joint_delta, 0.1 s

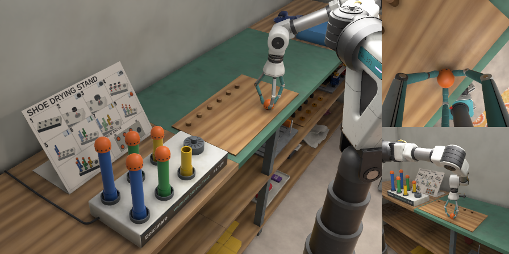R joints 88 134 -119 111 -101 61 17, 77 -582 854, 0 0 -100, -79 61 0, 35, tips 0 -23 198, 21 13 199, -21 12 199. Torso joints 439. Base. Camera 578 773 1742, -10 -80 -58, -99 12 1

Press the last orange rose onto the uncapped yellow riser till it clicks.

R480516555532518537506485t500517495i476486491m524486491
